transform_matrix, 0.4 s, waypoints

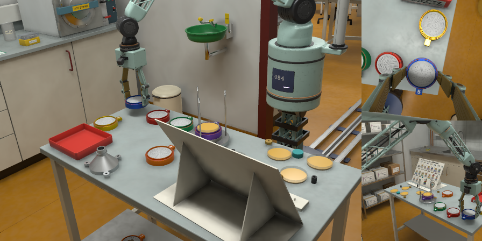R 792 -407 72, 0 0 -100, 2 -100 0, 107. Base. Camera 1877 890 756, -66 -62 -44, -66 75 -6
matrix: 1.000 0.024 0.004 0.792 0.024 -1.000 0.001 -0.407 0.004 -0.001 -1.000 0.072; gripper: 0.107
base: 0.000 0.000 0.000

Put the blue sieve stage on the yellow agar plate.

matrix: 0.997 0.072 -0.004 0.799 0.072 -0.997 0.002 -0.294 -0.003 -0.002 -1.000 0.157; gripper: 0.101
